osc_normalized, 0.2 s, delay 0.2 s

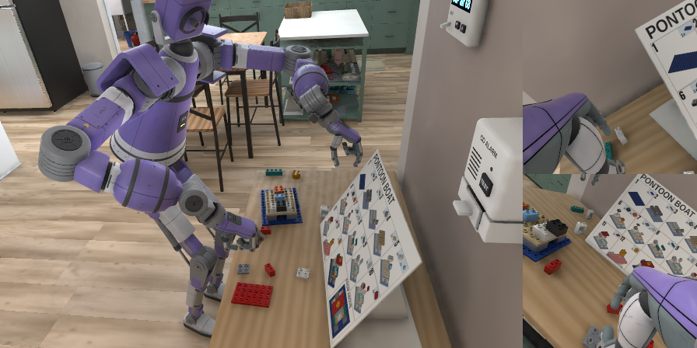R 407 -323 63, 0 1 -100, 90 44 1, 16, tips 17 24 106, 18 66 107, 6 43 74, -10 40 65. L 595 54 154, 3 -15 -99, -98 -22 1, 26, tips 15 -18 124, 15 -75 125, 7 -43 74, -10 -40 66. Base. Camera 789 -980 761, -37 77 -52, 92 39 -7

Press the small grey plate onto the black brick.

[-0.001, -0.006, -0.020, -0.009, 0.006, -0.018, 0.73, 0.000, 0.000, 0.000, 0.001, -0.004, -0.007, 0.000, 0.000, 0.000, 0.000, 0.000, 0.000, 0.036, 0.029, 0.017, -0.012, -0.002, -0.017, 0.46, 0.000, 0.000, 0.000, 0.000, 0.000, 0.000, 0.000, 0.000, 0.000, 0.000, 0.000, 0.000, 0.000, 0.000, 0.000]
